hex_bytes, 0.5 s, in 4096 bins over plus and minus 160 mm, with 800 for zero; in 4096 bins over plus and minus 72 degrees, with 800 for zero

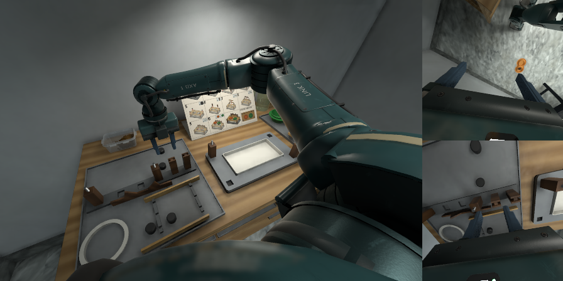R -159 380 383, 1 100 0, 89 -1 45, 46. L -453 257 -151, -1 100 0, 71 1 -70, 110. Base. Head -35 42. Camera 540, 0 67 74, 100 0 0

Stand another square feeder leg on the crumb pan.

7E254C9138088047F494F800800800800800800000800800800800800
